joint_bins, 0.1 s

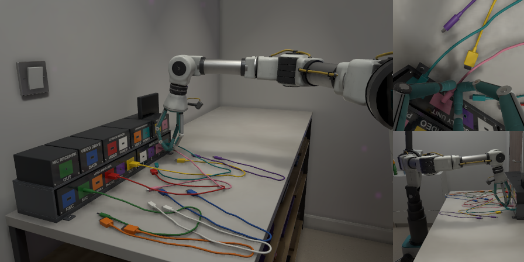R joints 102 57 -92 66 -91 81 96, 704 -418 49, 20 0 -98, -7 100 -2, 1, tips 0 -11 198, 2 2 198, -6 3 199. Torso joints 246. Base. Camera 199 548 393, 37 -89 -25, -93 -38 -1

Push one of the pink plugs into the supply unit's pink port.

128 129 128 129 128 128 128 29 128 127 128 130 129 128 128 128 128 128 128 128 128
